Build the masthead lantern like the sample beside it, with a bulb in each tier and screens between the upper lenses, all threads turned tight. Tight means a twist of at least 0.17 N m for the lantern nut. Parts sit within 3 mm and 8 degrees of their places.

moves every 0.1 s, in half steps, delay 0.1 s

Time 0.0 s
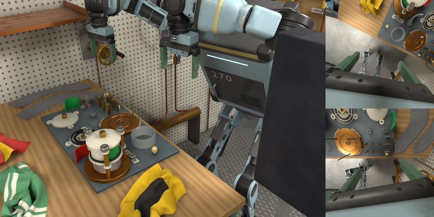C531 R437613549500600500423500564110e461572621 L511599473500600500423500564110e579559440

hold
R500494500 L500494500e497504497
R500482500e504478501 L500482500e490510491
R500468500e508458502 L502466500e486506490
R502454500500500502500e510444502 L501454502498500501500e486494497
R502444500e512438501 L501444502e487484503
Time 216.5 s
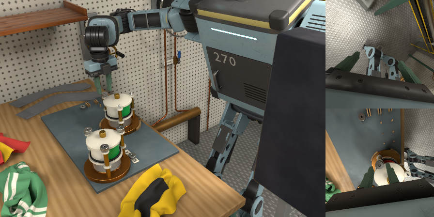C531 R442632510499600501574500567034e452587586 L594698453475596515412471537110e665637495

R547488414508440511505e476514399
R550498408508434513500e481498398
R550498408506434515500e486482401
R548496406504434517500e492474404
R550500406502434516500e498482407
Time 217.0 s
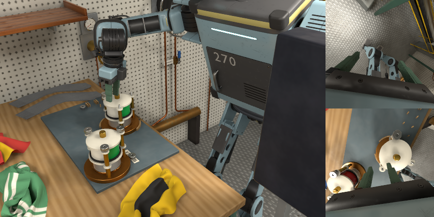C531 R454628488485599504528500596039e447588560 L594698452475596515412471537110e665637495

R550500406500436516500
R550504406498436514500
R545516412496442514500
R542536423494448511500
R533556444495460507500
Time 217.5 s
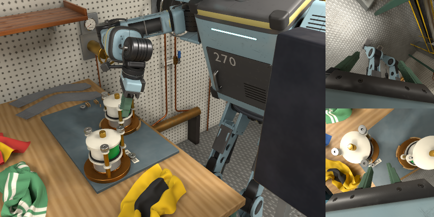C531 R466630463472596491470500595039e448587536 L594698452475596515412471537110e665637495

R519568464497476506500e511528479
R509576481497488504500e509530493
R503576492
R502574500
R502572502
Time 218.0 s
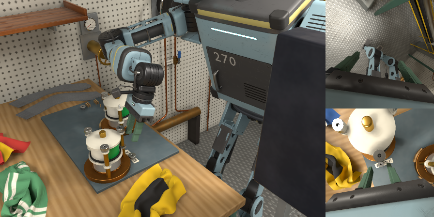C531 R471647453470594483450500587039e451595531 L594698452475596515412471537110e665637495

R500556500
R500538500
R500518500
R500506502
hold
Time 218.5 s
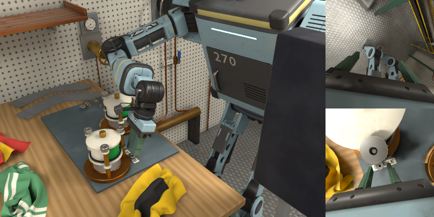C531 R471660454470594483450500587039e453602531 L594698452475596515412471537110e665637495

hold
R500500500500498500500
hold
R500500500500500500500
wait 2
R498508498
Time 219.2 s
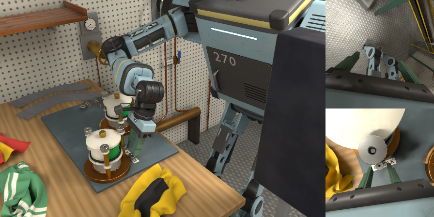C531 R471661454470594483450500587039e453602532 L594698453475596515412471537110e665637495

R498518498
R498524498
R500522500
R500514500
hold
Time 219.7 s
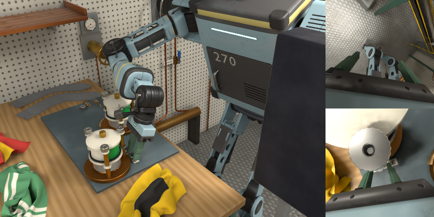C531 R471665453470594483450500587039e454604532 L594698452475596515412471537110e665637495

hold
R500500500500500498481
hold
R500500500500500500500
hold
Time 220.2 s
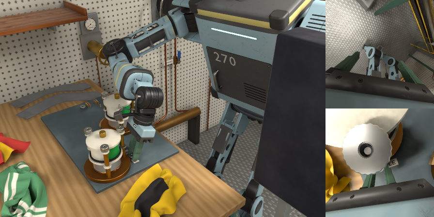C531 R471665453471594483450500587024e454604532 L594698452475596515412471537110e665637495

hold
R500500500500500500495
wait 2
R500486500
R500468500500498500500
R499440504500490500500
R498420512500478500500
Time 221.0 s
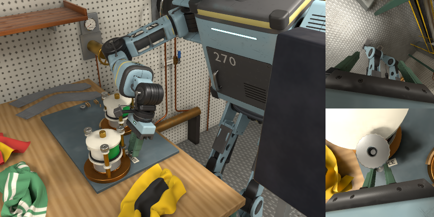C531 R471661453471594482449500586024e454603532 L594698452475596515412471537110e665637495

R496416528500452500500
R496424542500426500500
R496442552500410500500
R496460554500404500500e483456601
R498476552500408500500e490458592
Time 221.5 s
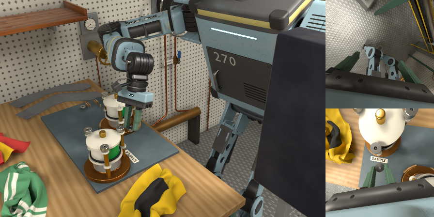C531 R470642463485594468409500542024e447591548 L594698453475596515412471537110e665637495

R499482550500412500500e498464581
R499486550502416500500
R496488552500416500500
R496490554500414500500
R496488556500412500500
